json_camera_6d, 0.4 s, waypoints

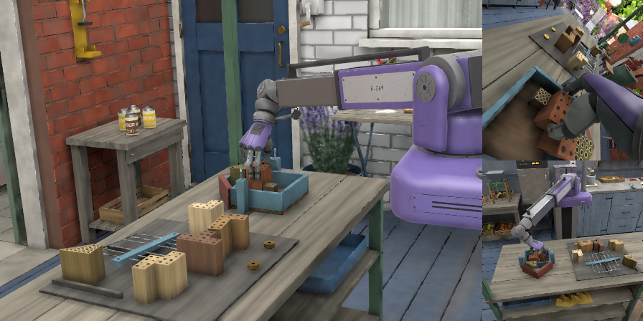R 55 29 1975, 4 95 32, -48 30 -83, 62, tips 15 9 122, 24 86 123, 7 85 123, -8 29 64, -17 31 57. Base. Camera 674, -5 -96 -28
{"arm": {"position": [0.055, 0.029, 1.975], "rotation": [0.878, 0.123, -0.463, -0.477, 0.300, -0.826], "gripper": 0.062, "thumb": [0.015, 0.009, 0.122], "index": [0.024, 0.086, 0.123], "middle": [0.007, 0.085, 0.123], "ring": [-0.008, 0.029, 0.064], "little": [-0.017, 0.031, 0.057]}, "base": [0.000, 0.000, 0.000]}

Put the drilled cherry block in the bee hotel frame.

{"arm": {"position": [0.055, 0.043, 1.978], "rotation": [0.882, 0.120, -0.456, -0.470, 0.301, -0.830], "gripper": 0.047, "thumb": [0.017, 0.036, 0.117], "index": [0.024, 0.073, 0.123], "middle": [0.006, 0.070, 0.121], "ring": [-0.008, 0.029, 0.063], "little": [-0.016, 0.030, 0.058]}, "base": [0.000, 0.000, 0.000]}
